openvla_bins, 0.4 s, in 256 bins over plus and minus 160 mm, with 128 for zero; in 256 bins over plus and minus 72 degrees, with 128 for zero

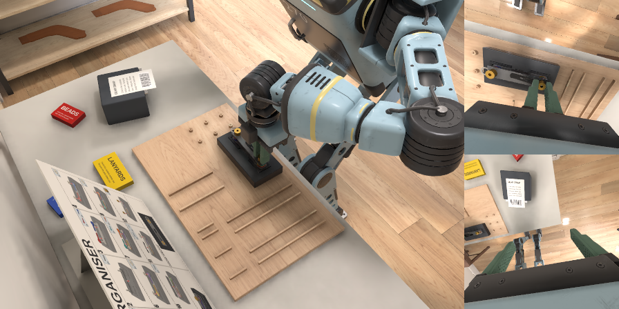R -219 -461 1051, 3 63 78, -55 -64 54, 110. L 65 0 1008, 3 63 78, 56 63 -53, 14. Base. Camera 860, -3 -63 -78

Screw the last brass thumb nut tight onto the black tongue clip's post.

128 128 128 128 128 128 255 127 128 128 130 182 195 0 128 128 128
